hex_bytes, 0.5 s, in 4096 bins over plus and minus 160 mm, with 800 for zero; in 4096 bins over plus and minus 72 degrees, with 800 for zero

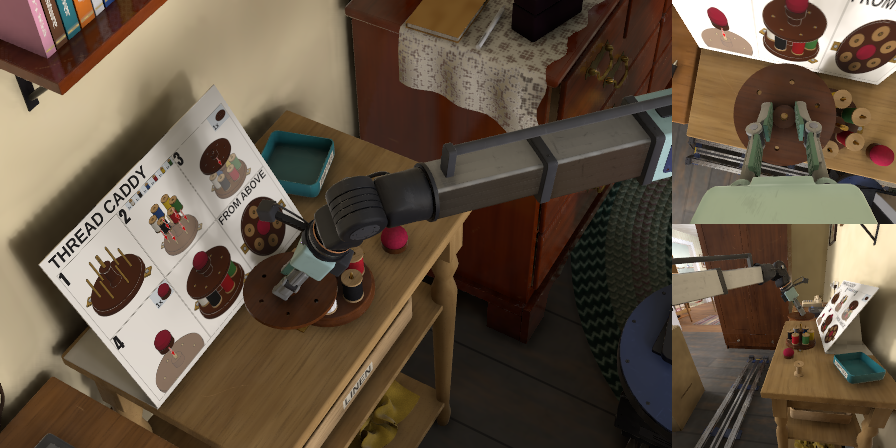R -161 1314 1031, -50 85 16, 31 0 95, 28. Camera 2207, -5 75 65, 100 7 0

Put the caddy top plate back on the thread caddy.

75ABC673C800800800FFF
